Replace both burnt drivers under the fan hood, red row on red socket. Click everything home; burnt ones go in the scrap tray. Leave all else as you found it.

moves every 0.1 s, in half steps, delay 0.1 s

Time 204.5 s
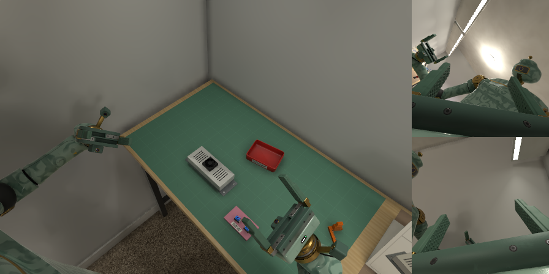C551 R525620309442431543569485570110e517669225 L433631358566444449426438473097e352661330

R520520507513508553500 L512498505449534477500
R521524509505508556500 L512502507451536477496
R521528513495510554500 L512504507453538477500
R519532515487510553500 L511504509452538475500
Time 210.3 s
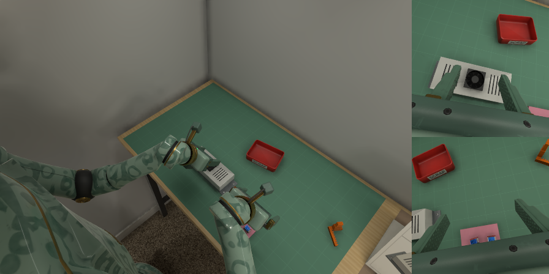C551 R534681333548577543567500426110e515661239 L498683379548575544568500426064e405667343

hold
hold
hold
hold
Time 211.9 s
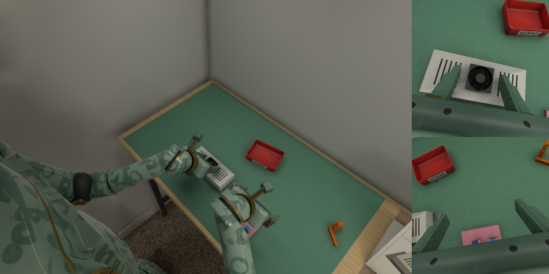C551 R534681333548577542566500425110e514661241 L498696379549575544567500426064e402670342

L500498498500500500460
L500498498500500500460
L500498500500500500460
L500498500500500500490
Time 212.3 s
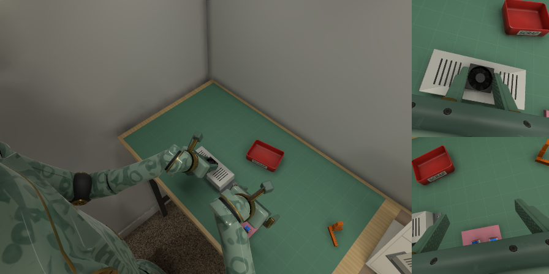C551 R534681333548577542566500425110e514661241 L498696379549575544567500426039e402670342

L500498500500500500490
L500498500500500500490
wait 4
L500492500
L500482500
L500466500
R498500502 L494464502
R489502513 L479460517e490498527
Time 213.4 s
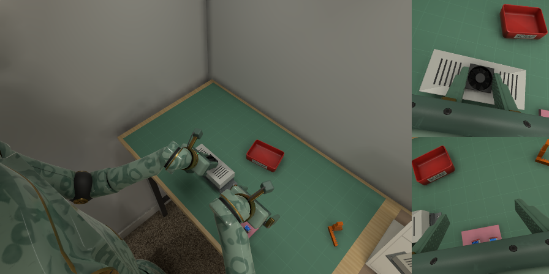C551 R534681333548577542566500425110e514661241 L498693379549575544567500426039e403670343

R476502528 L460464534e472502538
R461504546 L441480552
R450508561 L428494565
R442512570 L424500569
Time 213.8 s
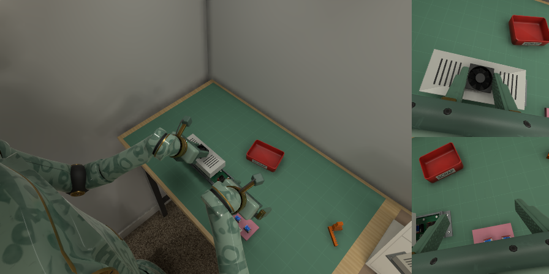C551 R528682341548577542566500425110e511664248 L488685388549575544567500426039e397670349

R440512574 L426498567
R439510576 L426500565e436500532
R437510576 L426500565
R437510576502498500500 L424498567e447500515
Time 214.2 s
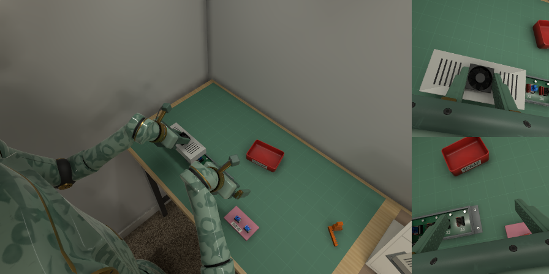C551 R515685358548577542566500425110e502668265 L472685403549575544567500426039e383671356

R438510574 L428498567e465508490
R444510568 L434498560e483510477
R452510559 L441498552e491508479
R463506542 L456500537e499508482
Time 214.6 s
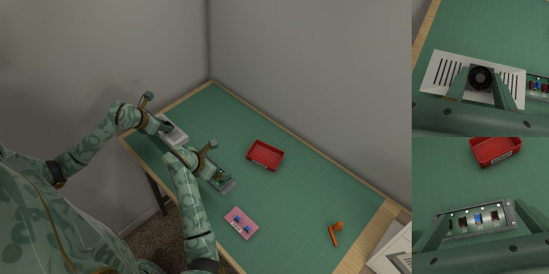C551 R502688373548576543566500425110e493667281 L456685416549575543567499425039e375672356

R476504528 L471500524e507506484
R489502513 L487498511e509504489
L498498502
hold
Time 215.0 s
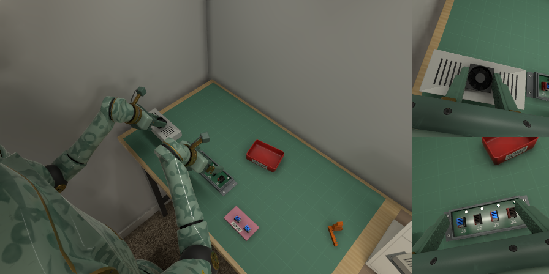C551 R498688379548576543566500425110e490665287 L451685421549575544567499426039e375674352

hold
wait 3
L500496500
hold
hold
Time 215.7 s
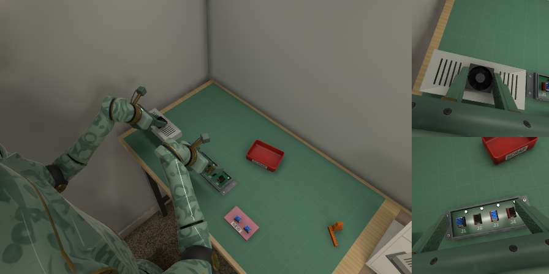C551 R498688379548576543567500425110e490665287 L451685421549575544567500426039e376674353

hold
R498506504500500500473
R497512510500500500460
R493518514500500498460
R491524515502500498460
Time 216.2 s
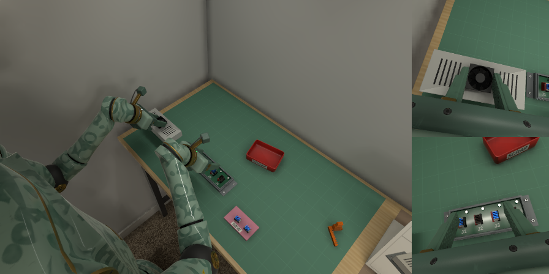C551 R497690380548576543566500425070e490665288 L451685421549575544567500426039e376674353

R495524510502500498477
R496524506
R498524502
R498522500
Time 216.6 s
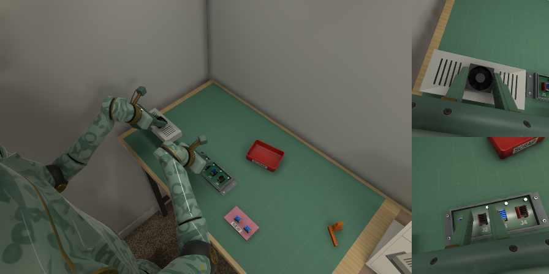C551 R496695382549576543566499425026e489664290 L451685421549575544567500426039e376674353

R500518500
R500512500
R500506498
R500502498
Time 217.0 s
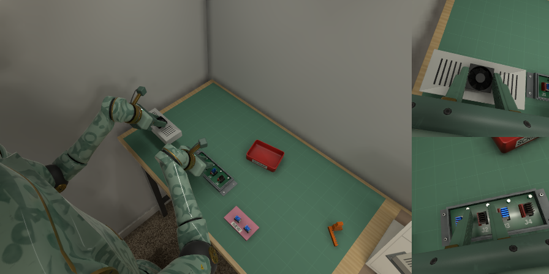C551 R496700383549575543566500425026e489664289 L451685421549575544567500426039e376674353

hold
R500500500500500500474
hold
hold
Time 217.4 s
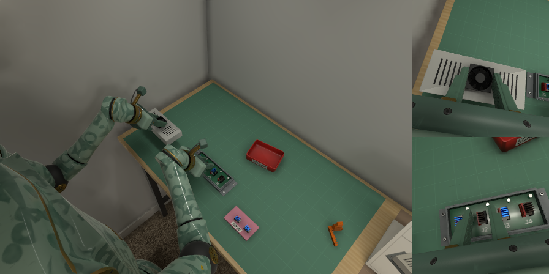C551 R496700383549576543566500425014e489664289 L451685421549575544567500426039e376674353

hold
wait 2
R500490498
R500482500
R498468498
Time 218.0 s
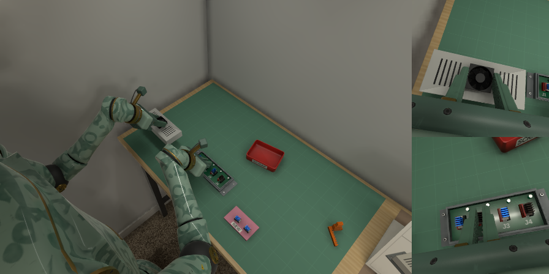C551 R496699383549576543566500425008e489664289 L451685421549576544567500426039e376674353

R502460500
R528460506502498500500
R557466515502494498500
R579482519502492498500
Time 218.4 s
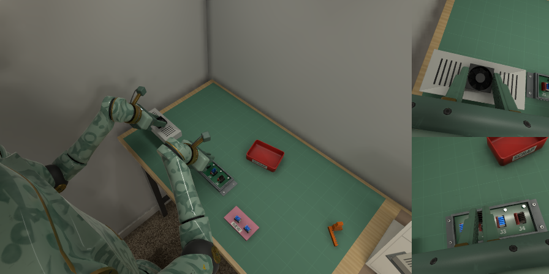C551 R499692383549575544567500426008e491663290 L451685421549575544567500426039e376674353

R594494522502492498500
R598502522504492498500
R598502522504490498500
R598502522504490498500
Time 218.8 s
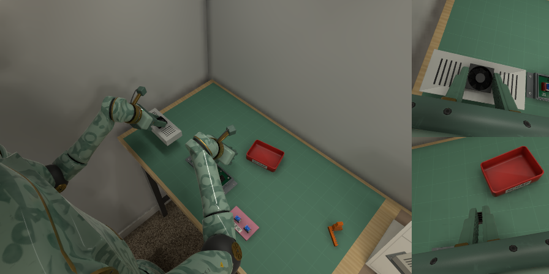C551 R520690389548573548572500430008e503657290 L451685421549575544567500426039e376674353

R598502522504490498500
R587504519504492498500
R577502515504492498500
R559500512
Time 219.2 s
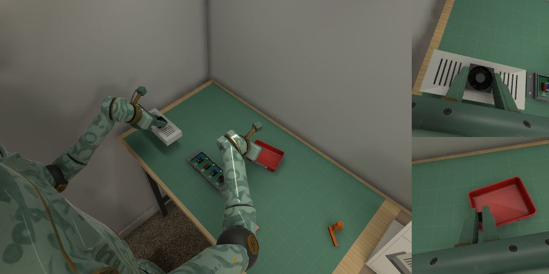C551 R538691394545572553576500435008e511649292 L451685421549575544567500426039e376674353

R537500508502496500500
R516500503
hold
hold
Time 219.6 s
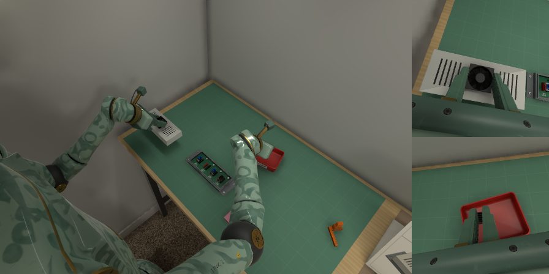C551 R547691396544571555578500437008e514645293 L451685421549575544567500426039e376674353

R500500500
hold
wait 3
R498498498
hold
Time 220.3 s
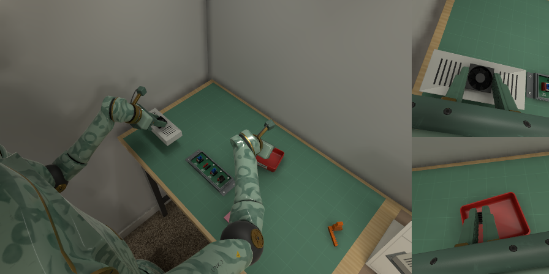C551 R547691396544571555578500437008e514645294 L451685421549575544567500426039e376674353

hold
hold
R500510500
R500522500
R498532500
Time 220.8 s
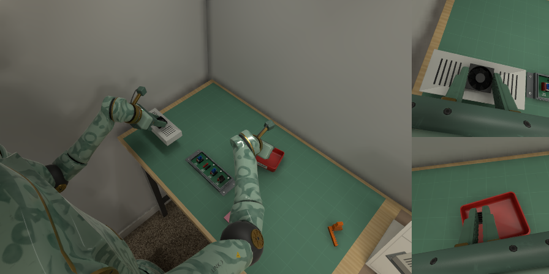C551 R547692396544571555578500437008e513645294 L451685421549575544567500426039e376674353

R498534498
R500530498
R500522498
R498512498
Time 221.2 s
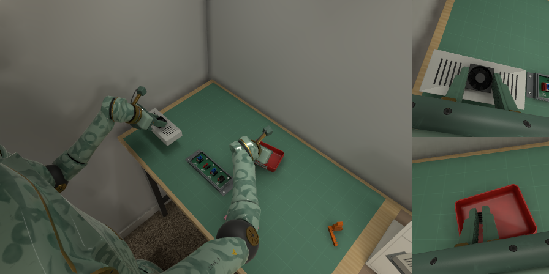C551 R547699396544571555578500437008e511646295 L451685421549576544567500426039e376674353

R498506498500500500517
hold
hold
hold
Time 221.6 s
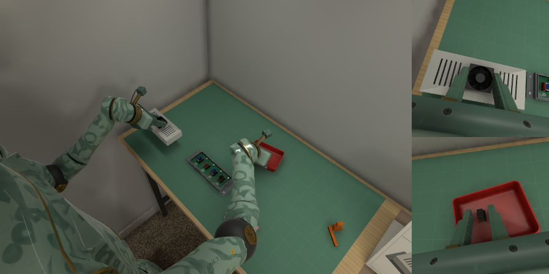C551 R547701396544571555578500437025e511647295 L451685421549575544567500426039e376674353

hold
hold
R500482500
R498464498
R483452489498502500500
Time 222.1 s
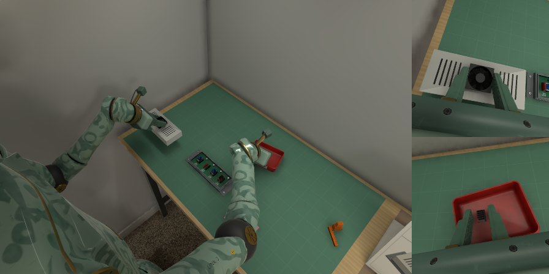C551 R547700396544571555578500437025e511646295 L451685421549576544567500426039e376674353

R466448476498504500500
R444466461498508502500
R425490450496510504500
R416500445496510504500
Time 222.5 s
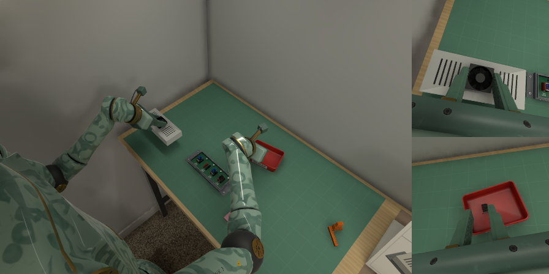C551 R540690390545572553576500435025e513650289 L451685421549575544567500426039e376674353

R416502441494510502500
R416504441494510502500e458546470
R416504443496512504500
R425508448496510504500
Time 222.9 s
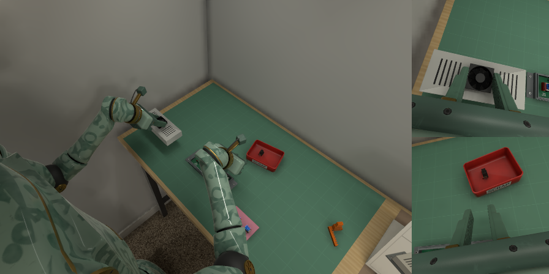C551 R522691378547575547571500430025e507659280 L451685421549576544567500426039e376674353

R435514458496508502500
R460526474
R483536489
R496536496498502500500
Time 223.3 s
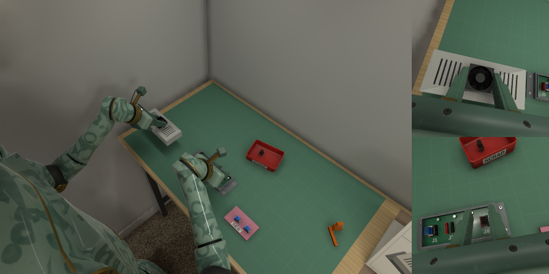C551 R509694369548576543567500426025e500666276 L451685421549575544567500426039e376674353

R498528498
R498516500
hold
hold
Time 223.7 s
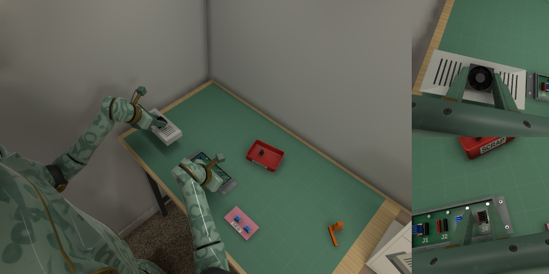C551 R508700369549577542566499425025e499666275 L451685421549575544567500426039e376674353

R500498500500500500474
hold
hold
hold
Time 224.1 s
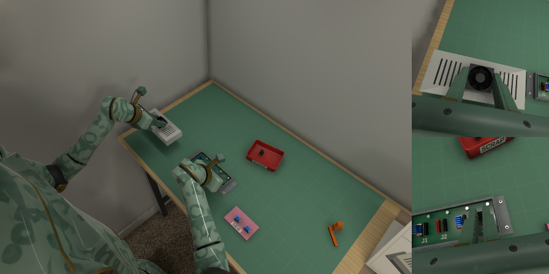C551 R509700369549577542566499425008e499666275 L451685421549575544567500426039e376674353

hold
hold
R498492500
R498484500
R500472500
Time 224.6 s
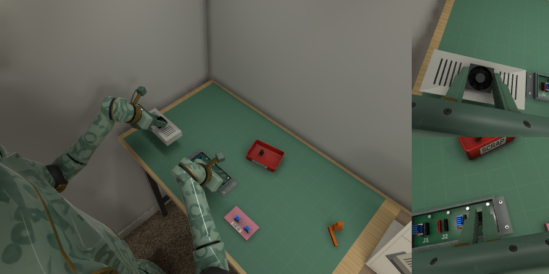C551 R508699368549577542566499425008e499666275 L451685421549575544567500426039e376674353

R504462502
R525460509502498500500
R547464521502496498500
R570478532502494498500
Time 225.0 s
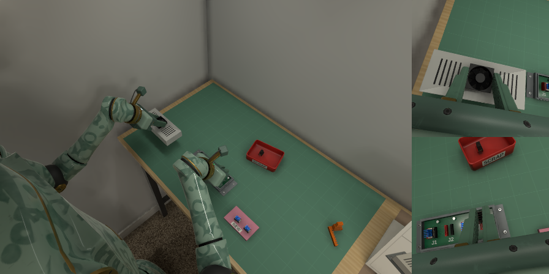C551 R512691370548576543567500426008e500665276 L451685421549575544567500426039e376674353

R584494537504492498500
R590500537504492498500
R590502537504492496500
R591502539506492496500
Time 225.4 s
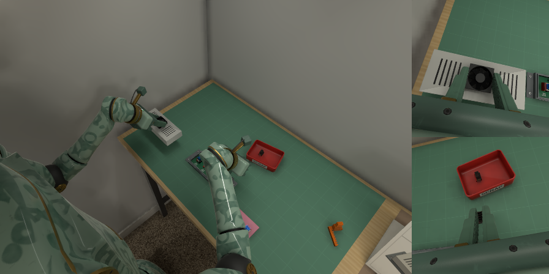C551 R530690379547575547571500429008e510658280 L451685421549575544567500426039e376674353

R589500539506492496500
R582500533504494496500
R568500528504494498500
R549500521
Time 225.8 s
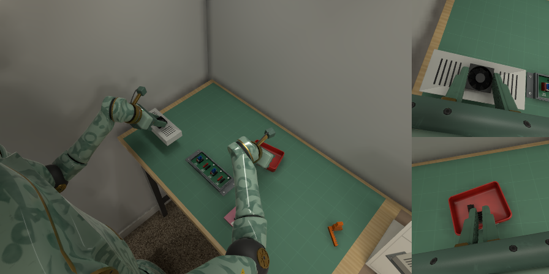C551 R549691387547572551574499433008e516649285 L451685421549575544567500426039e376674353

R533500512502498498500
R516500505502498498500
hold
hold
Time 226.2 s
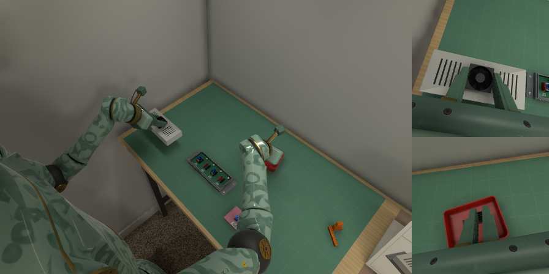C551 R555691390546571553576500434008e517645289 L451685421549575544567500426039e376674353

hold
R498512498
R498524498
R500532500
R500536500
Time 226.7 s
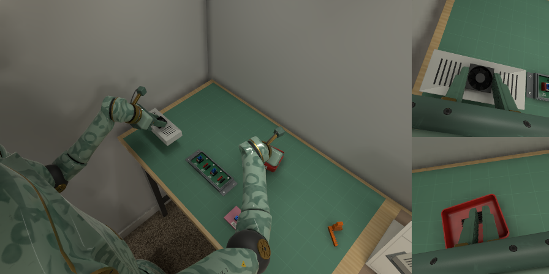C551 R555693390546571553576500434008e516646289 L451685421549575544567500426039e376674353

R500530498
R498522498
R498512500
R498506500500500500517
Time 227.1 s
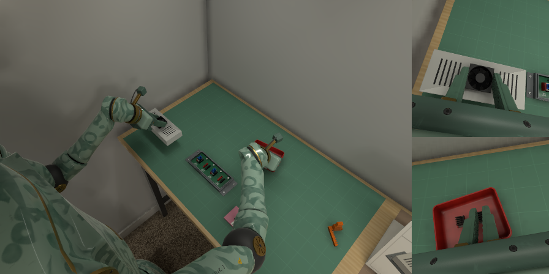C551 R555700390546571553575500434008e514647290 L451685421549576544567500426039e376674353

hold
R500500498
hold
hold
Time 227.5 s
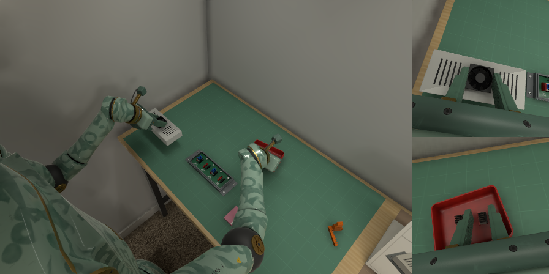C551 R555701390546571553575500434025e514647291 L451685421549575544567500426039e376674353

hold
hold
R500498500e516482501
Re528468504
Re526466504
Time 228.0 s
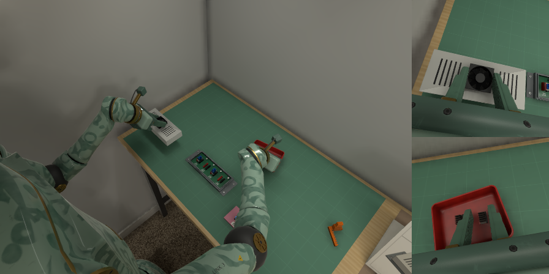C551 R555701390547571553576500434025e515646291 L451685421549575544567500426039e376674353

Re522466507
Re519464509
Re517462511
Re515462513
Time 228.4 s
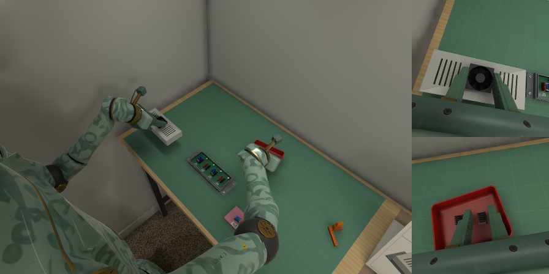C551 R555701390547571553576500434025e520638292 L451685421549575544567500426039e376674353

R500498500e511462515
Re507462518
Re505464518
R500492498e505464516
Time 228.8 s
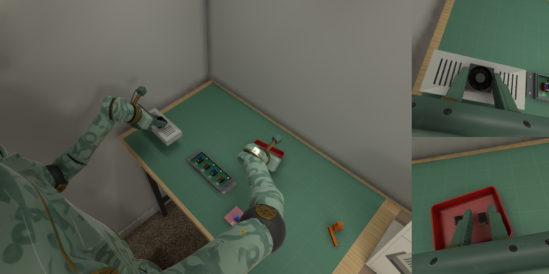C551 R555701390547571553576500434025e523630296 L451685421549575544567500426039e376674353

R500474498e512466503
R498458492500504500500e519468491
R486450475498520502500
R475454453498536504500
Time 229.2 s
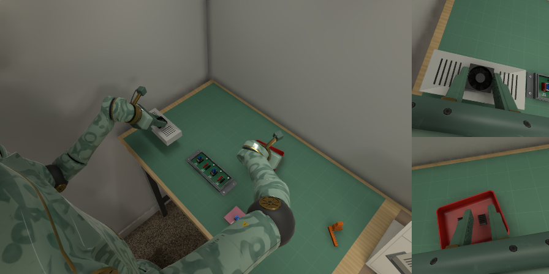C551 R555697389547571553575500434025e526623296 L451685421549576544567500426039e376674353

R464472434498550502500
R459490422496558502500
R455498417496564504500
R455500417496566504500e491508511
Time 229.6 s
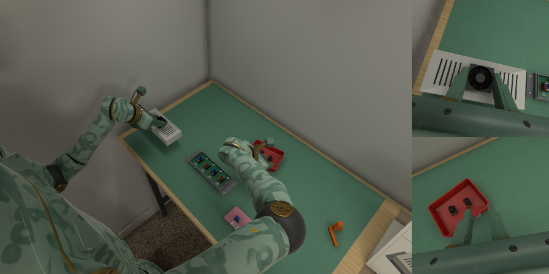C551 R546690373562573530543501410025e529620293 L451685421549576544567500426039e376673352

R451502415496564504500e489508515
R451500417498564504500e491506511
R449500417498564504500e491504511
R447500415498564504500e493496512
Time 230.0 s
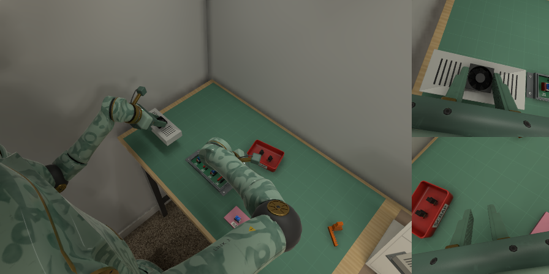C551 R536690355565576498496501400025e528621294 L451685421549575544567500426039e376674353

R445500417498564504500
R447500419500564504500
R449502425500560504500
R456506437500550504500
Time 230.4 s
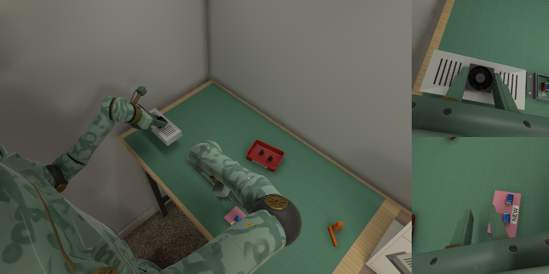C551 R525690337555578470452501412025e527619295 L451685421549575544567500426039e376674353

R471516460500532504500
R487520481498516502500
R494514492
hold
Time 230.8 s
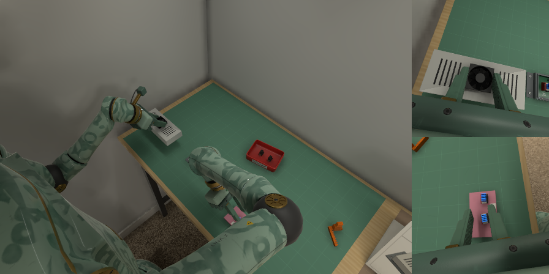C551 R520693329547579460435500424025e528618296 L451685421549575544567500426039e376674353

hold
hold
R498516498
R498532498
R498532498
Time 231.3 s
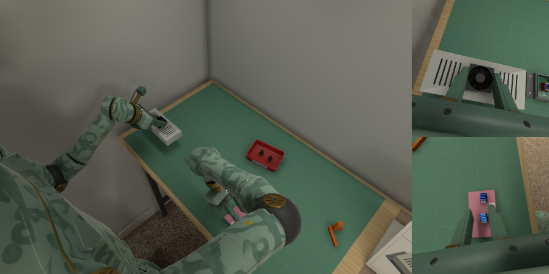C551 R520695329547579459435500424025e527619296 L451685421549575544567500426039e376674353

R498526500
R500516500
hold
hold
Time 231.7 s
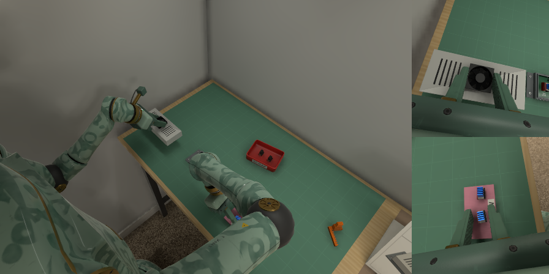C551 R519701329547578459435499424025e525624296 L451685421549576544567500426039e376674353

R500500498502500500474
hold
hold
hold
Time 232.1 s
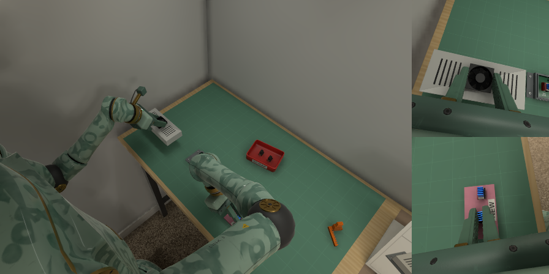C551 R520701329547579460435500424009e526624296 L451685421549575544567500426039e376674353

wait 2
R500482500
R498462502500498500500
R491452521500484500500
R484454541498468500500
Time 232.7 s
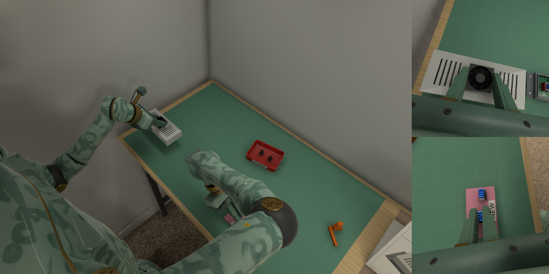C551 R520697330547579461435500424008e527621296 L451685421549575544567500426039e376674353

R478470559498454500500
R472488572500446500500
R469496576502442500500
R469498576502440500500e477530513
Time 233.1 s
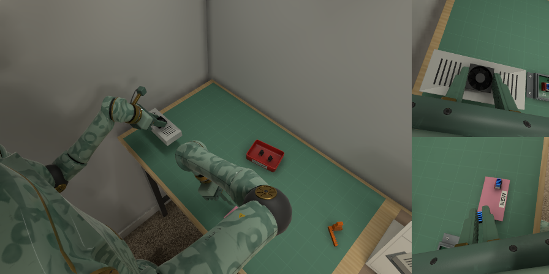C551 R516691340556579474458499409008e523619301 L451685421549576544567500426039e376674353

R467498578502438500500e479532509
R467498578502440500500
R465498578502438500500
R465498576502440500500
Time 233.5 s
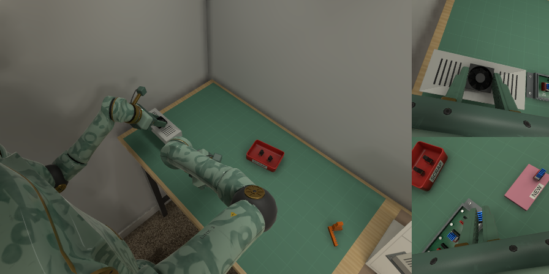C551 R508690359561579504507499400008e518624304 L451685421549576544567500426039e376674353

R463496578502438500500
R462500574502440500500
R466512564502448500500
R471528552502458502500
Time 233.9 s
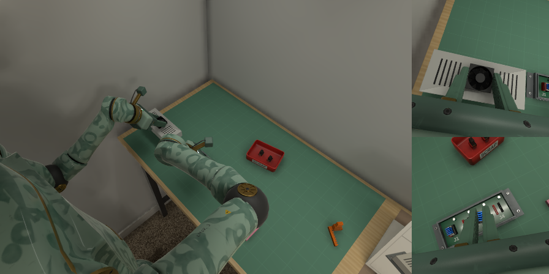C551 R500690376554578530550499413008e515626306 L451685421549575544567500426039e376674353

R484534529502476502500
R494530508
R500518498
R500508498
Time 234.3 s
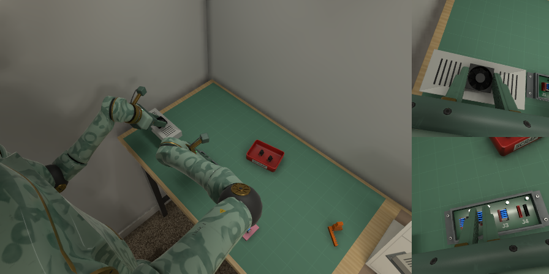C551 R496695383547578541566500425008e513629307 L451685421549576544567500426039e376674353

hold
hold
R498500498500498500500
hold
